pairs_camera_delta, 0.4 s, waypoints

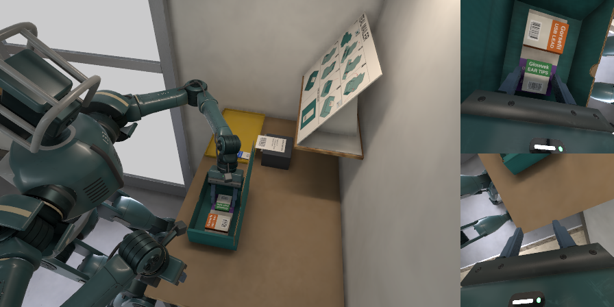R -150 296 691, 9 54 83, 92 29 -28, 60. L -23 165 955, -9 93 36, -98 -15 14, 62. Base. Camera 1637, 0 -70 -72

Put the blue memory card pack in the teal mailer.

R: position x=+0 y=+0 z=+0 | L: position x=+0 y=-8 z=-8 rotation rx=+0.0 ry=+0.0 rz=-0.1
